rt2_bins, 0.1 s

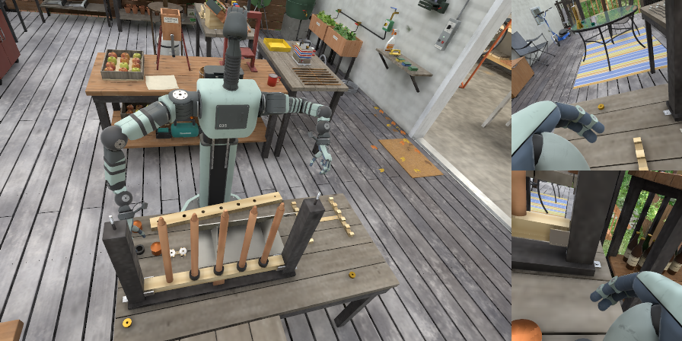R 419 -429 714, 27 47 -84, 87 -50 0, 62, tips 12 2 105, 20 76 106, 5 76 105, -8 34 55. L 301 399 960, 21 -45 -87, -90 -43 0, 53, tips 13 -6 105, 20 -72 105, 5 -72 105, -8 -33 55. Base. Camera 1131 -265 1814, -67 29 -68, 26 95 15

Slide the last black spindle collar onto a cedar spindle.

0 126 126 122 129 127 127 59 128 128 128 128 128 128 128 128 128 128 128 128 128 128 128 128 128 128 86 128 128 128 128 128 128 128 128 128 128 128 128 128 128 128
